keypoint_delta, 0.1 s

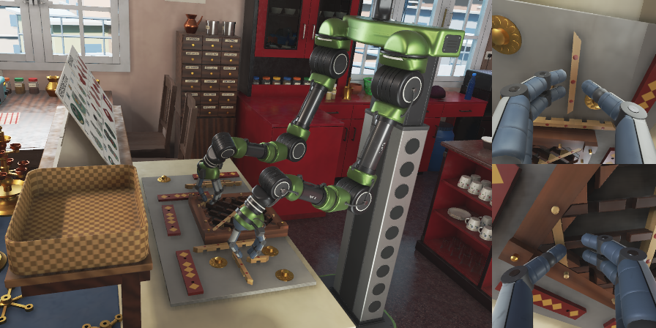R -85 746 1464, 8 100 -3, 89 -8 -46, 19, tips 0 -18 145, 12 18 147, -12 18 147. L 54 721 1080, 0 100 0, -94 0 -35, 19, tips 0 19 145, 12 -18 147, -12 -17 146. Base. Camera 808, 3 37 93, 100 -8 0

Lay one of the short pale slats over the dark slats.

R500499501496500501504499497t500500501i500500500m500499500 L499510499t500500500i500500500m500500500 B500500500
